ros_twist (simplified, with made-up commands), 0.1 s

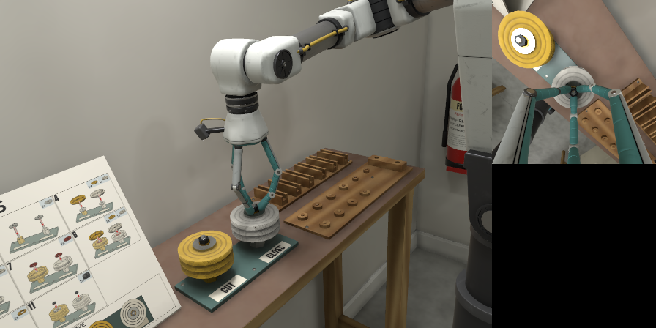R 439 88 93, 0 0 -100, 38 -92 0, 12, tips 0 -13 199, 11 6 199, -11 6 199. Base. Camera -159 565 515, 72 -57 -39, -65 -75 -10

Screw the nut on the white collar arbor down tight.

twist: {linear: {x: 0.000, y: 0.000, z: 0.000}, angular: {x: 0.00, y: 0.00, z: 0.00}}
gripper: {position: 0.001}
thumb: {thumb_x: 0.000, thumb_y: -0.071, thumb_z: 0.039}
index: {index_x: 0.088, index_y: 0.046, index_z: 0.048}
middle: {middle_x: -0.081, middle_y: 0.072, middle_z: 0.048}
cmd_vel: {linear: {x: 0.000, y: 0.000}, angular: {z: 0.00}}
